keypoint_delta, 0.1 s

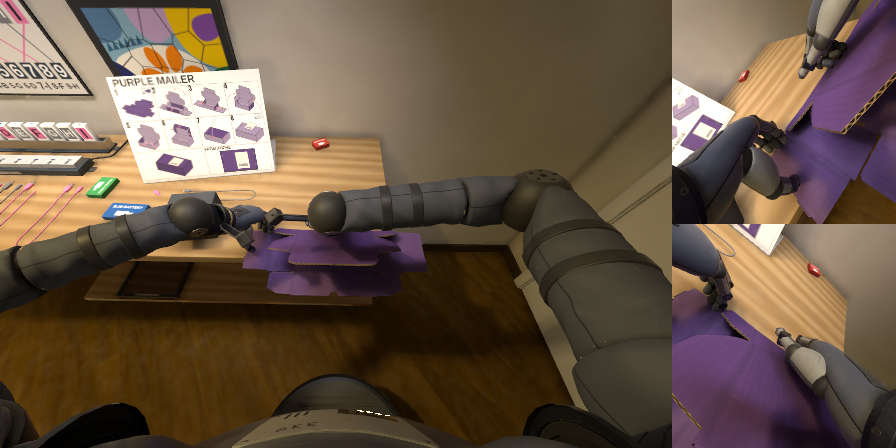R -24 528 349, 0 99 -15, 2 15 99, 0, tips 64 95 80, 23 80 105, 5 76 103, -14 78 104, -40 123 85. L -201 546 379, 0 100 0, -47 0 -88, 50, tips 15 -15 124, 21 -80 125, 4 -79 125, -12 -80 122, -27 -81 109. Base. Head 0 52. Camera 1363, 0 79 62, 100 0 0

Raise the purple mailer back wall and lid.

R500525491500501507500500507t500500500i500500500m500508508r500501501l500500500 L499513501496499491500502499t500500500i500504500m500496501r500500500l500500500 B500500500 E499500
